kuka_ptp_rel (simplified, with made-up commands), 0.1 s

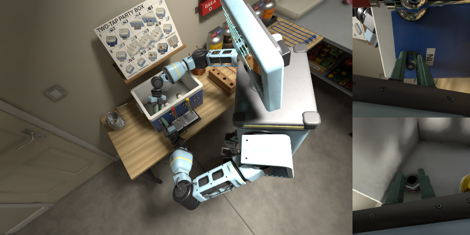R joints 85 20 -79 63 108 -60 -113, 581 -16 161, 1 67 -74, -59 -60 -55, 26. L joints 79 36 -108 100 -65 -38 -148, 529 29 159, 71 -70 -1, 14 17 -97, 20. Torso joints 495. Base. Camera 199 438 1079, 24 -42 -87, -96 -21 -16

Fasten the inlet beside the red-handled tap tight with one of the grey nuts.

R: GRIP(0.0)
L: PTP_REL {A1 0.17, A2 0.05, A3 -0.09, A4 0.09, A5 0.11, A6 0.12, A7 -0.59}
L: GRIP(0.0)
